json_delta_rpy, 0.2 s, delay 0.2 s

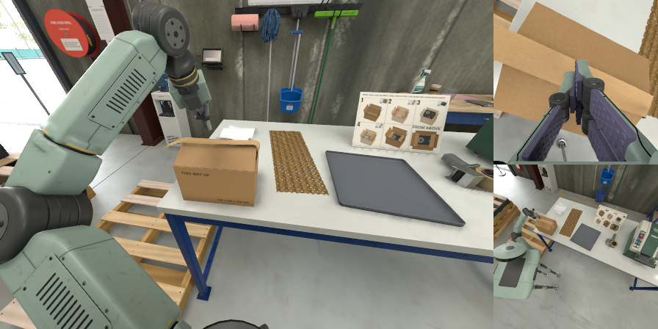R 749 5 270, 45 -19 -87, 4 -97 23, 0. Base. Head -12 35. Camera 241 -18 455, 80 -17 -57, -21 -98 0

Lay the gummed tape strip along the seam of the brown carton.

{"arm": {"position": {"x": 0.5, "y": -14.2, "z": -9.8}, "rotation": {"roll": 3.7, "pitch": 5.9, "yaw": -7.2}}}
